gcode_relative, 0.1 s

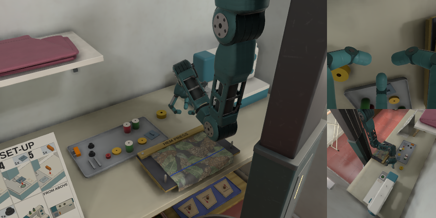R 356 -159 71, -4 1 -100, -51 86 3, 35, tips 0 -26 137, 22 13 136, -22 13 137. Base. Camera -260 671 771, 56 -62 -55, -75 -66 -2

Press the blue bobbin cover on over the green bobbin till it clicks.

G91 G1 X7.6 Y18.4 Z-2.6 A0.2 B0.2 C4.1 S34.3
